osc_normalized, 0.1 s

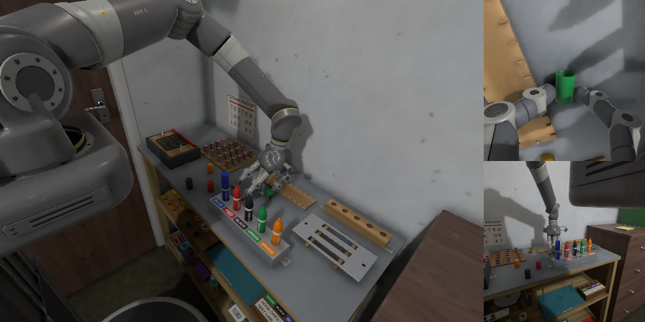R 602 -15 27, -10 3 -99, -94 33 11, 22, tips 0 -23 176, 30 121 160, 0 22 178, -30 125 157. Base. Camera 80 -430 584, 57 61 -55, 74 -67 2

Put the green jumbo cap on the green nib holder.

[0.000, 0.000, 0.000, 0.000, 0.000, 0.000, 0.93, 0.000, 0.000, 0.000, 0.000, 0.000, 0.000, 0.000, -0.006, -0.002, 0.000, 0.000, 0.000, 0.000, 0.000, 0.000]
